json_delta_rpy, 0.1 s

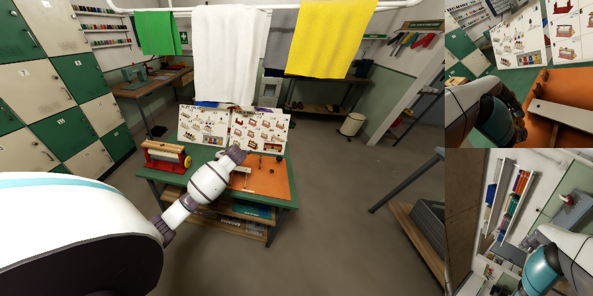R 397 -562 411, 91 39 15, 39 -92 3, 119, tips 21 -14 152, 30 130 154, 6 130 155. L 639 431 86, 5 5 -100, -30 -95 -7, 17, tips 22 -39 153, 31 -75 154, 6 -77 155. Base. Head 37 39. Camera 134 52 749, 62 47 -63, 61 -79 0

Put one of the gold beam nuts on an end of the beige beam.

{"left": {"position": {"x": -4.9, "y": 13.7, "z": 18.6}, "rotation": {"roll": 2.1, "pitch": -2.7, "yaw": 1.8}, "grip": 0.02, "middle": {"middle_x": 0.1, "middle_y": 1.2, "middle_z": -0.1}}}
